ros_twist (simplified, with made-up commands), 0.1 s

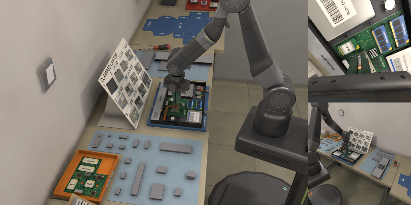R 479 54 845, 0 0 -100, -100 6 0, 6. Base. Camera -28 1139 1744, 40 -69 -60, -87 -48 -2

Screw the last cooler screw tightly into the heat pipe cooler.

twist: {linear: {x: 0.001, y: 0.000, z: 0.000}, angular: {x: -0.02, y: 0.07, z: -2.09}}
gripper: {position: 0.000}
cmd_vel: {linear: {x: 0.000, y: 0.000}, angular: {z: 0.00}}
